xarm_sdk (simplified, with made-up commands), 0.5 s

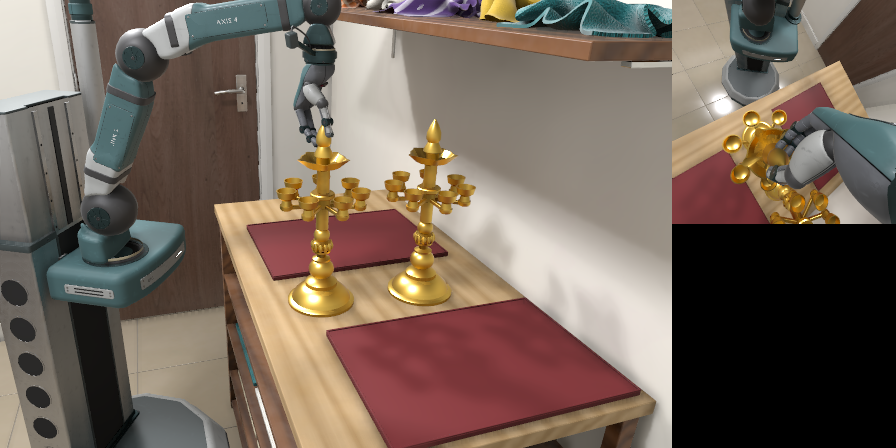R 521 25 363, 44 -40 -80, -60 53 -60, 25, tips 14 25 125, 21 65 125, 4 65 125. Base. Camera 743 -1002 619, -17 91 -39, 98 19 3
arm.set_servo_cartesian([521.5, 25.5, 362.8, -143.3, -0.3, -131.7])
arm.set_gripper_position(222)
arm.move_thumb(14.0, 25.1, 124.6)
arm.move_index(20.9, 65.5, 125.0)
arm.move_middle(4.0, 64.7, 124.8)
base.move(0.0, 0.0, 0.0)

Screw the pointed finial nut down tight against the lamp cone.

arm.set_servo_cartesian([525.1, 27.3, 362.7, -143.0, 0.1, -189.3])
arm.set_gripper_position(94)
arm.move_thumb(17.2, 52.2, 115.5)
arm.move_index(20.1, 50.2, 120.1)
arm.move_middle(4.8, 57.2, 122.5)
